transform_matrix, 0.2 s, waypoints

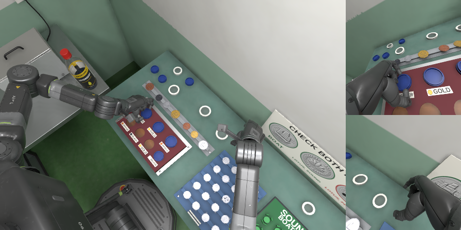R 645 -112 82, -4 24 -97, 99 16 0, 48, tips 15 4 124, 15 90 124, 6 43 74, -10 40 66, -21 39 59. L 440 227 11, 6 -24 -97, -97 -25 0, 27, tips 16 -18 107, 17 -76 108, 6 -44 67, -10 -41 60, -21 -40 54. Base. Camera 337 -203 911, 19 35 -92, 76 -64 -9
right matrix: -0.157 0.987 -0.038 0.645 0.957 0.162 0.239 -0.112 0.242 0.001 -0.970 0.082; gripper: 0.048; thumb: 0.015 0.004 0.124; index: 0.015 0.090 0.124; middle: 0.006 0.043 0.074; ring: -0.010 0.040 0.066; little: -0.021 0.039 0.059
left matrix: 0.244 -0.968 0.060 0.440 -0.939 -0.251 -0.237 0.227 0.244 0.001 -0.970 0.011; gripper: 0.027; thumb: 0.016 -0.018 0.107; index: 0.017 -0.076 0.108; middle: 0.006 -0.044 0.067; ring: -0.010 -0.041 0.060; little: -0.021 -0.040 0.054
base: 0.000 0.000 0.000

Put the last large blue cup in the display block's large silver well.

right thumb: 0.015 0.004 0.123
left matrix: 0.244 -0.968 0.060 0.440 -0.938 -0.251 -0.238 0.227 0.245 0.001 -0.969 0.014; gripper: 0.030; thumb: 0.016 -0.016 0.107; index: 0.017 -0.078 0.108; middle: 0.006 -0.044 0.068
